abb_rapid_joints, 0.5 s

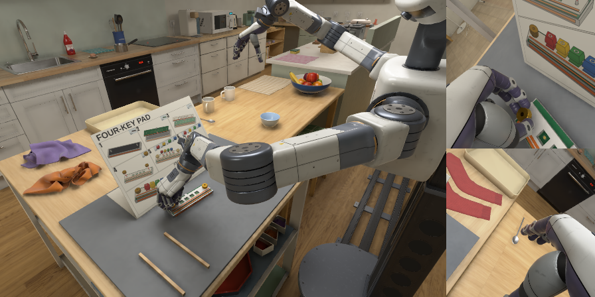R joints 108 29 -76 87 -107 93 -125, 616 -108 402, 0 0 -100, 100 0 0, 96, tips 15 -12 123, 21 106 124, 4 106 125, -13 107 122, -28 104 102. L joints 88 57 -108 92 51 -80 109, 589 426 47, 0 0 -100, -45 -89 0, 12, tips 17 -35 123, 23 -61 124, 6 -61 124, -10 -40 64, -21 -39 58. Torso joints 625. Base. Camera 99 828 633, 49 -70 -53, -83 -56 -3
T_ROB_R: MoveAbsJ [108.0,29.1,-75.8,86.5,-106.8,93.5,-125.1], vmax, fine, tool0;
T_ROB_R: g_MoveTo 96.0;
T_ROB_R: Set_thumb [14.9,-12.0,123.1];
T_ROB_R: Set_index [21.1,105.6,124.2];
T_ROB_R: Set_middle [3.9,106.3,125.3];
T_ROB_R: Set_ring [-12.5,106.7,121.6];
T_ROB_R: Set_little [-28.2,104.4,102.2];
T_ROB_L: MoveAbsJ [87.5,56.6,-107.7,91.7,50.7,-79.8,109.0], vmax, fine, tool0;
T_ROB_L: g_MoveTo 11.8;
T_ROB_L: Set_thumb [16.5,-34.5,122.9];
T_ROB_L: Set_index [23.1,-61.3,124.0];
T_ROB_L: Set_middle [6.2,-61.4,124.1];
T_ROB_L: Set_ring [-9.9,-40.4,64.2];
T_ROB_L: Set_little [-21.1,-39.2,57.8];
Set_torso [625.4];
Set_base [0.0,0.0,0.0];

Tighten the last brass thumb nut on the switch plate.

T_ROB_R: MoveAbsJ [107.8,29.2,-75.9,86.7,-106.9,93.3,-125.0], vmax, fine, tool0;
T_ROB_L: MoveAbsJ [91.3,69.9,-113.2,94.5,59.5,-38.9,48.9], vmax, fine, tool0;
T_ROB_L: g_MoveTo 0.0;
T_ROB_L: Set_thumb [16.3,-57.1,114.1];
T_ROB_L: Set_index [21.9,-51.2,120.7];
T_ROB_L: Set_middle [5.9,-49.7,119.6];
T_ROB_L: Set_ring [-9.7,-40.3,58.7];
T_ROB_L: Set_little [-20.3,-39.8,53.9];
Set_torso [627.5];
